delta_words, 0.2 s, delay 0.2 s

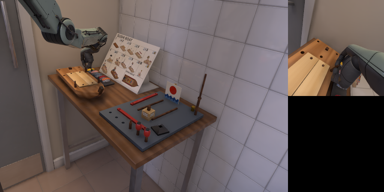R -322 454 1188, -5 100 -1, -61 -2 79, 0, tips 22 41 129, 25 67 131, 8 54 76, -13 52 68. Base. Camera 1372, 5 46 89, 100 -10 0

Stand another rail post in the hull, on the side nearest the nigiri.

R down 13 near 1 open 1t501504498i501496498m500500501r500499500 B500500500
